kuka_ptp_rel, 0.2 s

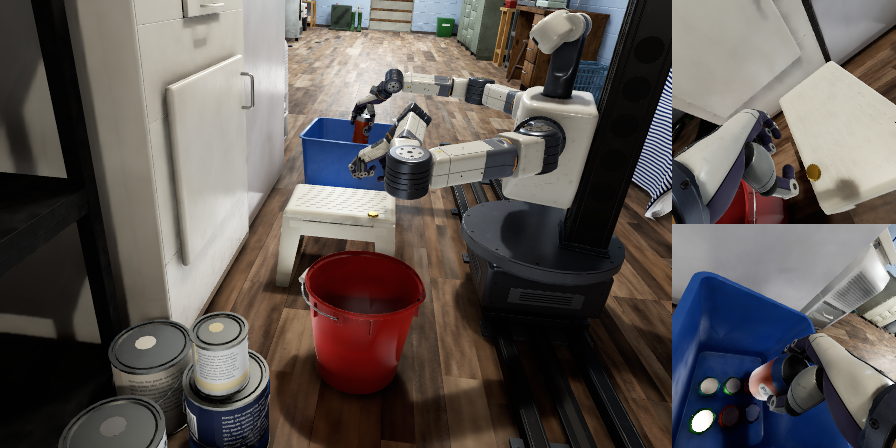R joints 88 51 -86 70 -117 60 -139, 725 -413 377, 6 -2 -100, 96 -27 6, 63, tips 15 12 124, 21 94 127, 4 85 126, -12 86 122, -28 102 104. L joints 83 47 -81 128 52 -100 93, 492 168 373, 0 0 -100, -95 -31 0, 27, tips 16 -18 107, 16 -76 107, 6 -43 74, -10 -40 66, -21 -39 59. Torso joints 60. Base. Camera 92 1430 890, 33 -83 -45, -92 -39 5

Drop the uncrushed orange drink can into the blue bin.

R: PTP_REL {A1 -4.08, A2 -0.79, A3 -1.06, A4 -1.85, A5 -1.82, A6 -4.84, A7 1.62}
R: GRIP(48.4)
L: PTP_REL {A1 -3.02, A2 -0.36, A3 -4.12, A4 1.32, A5 -4.89, A6 0.43, A7 5.45}
L: GRIP(28.8)
SET_torso({t1 -1.0})
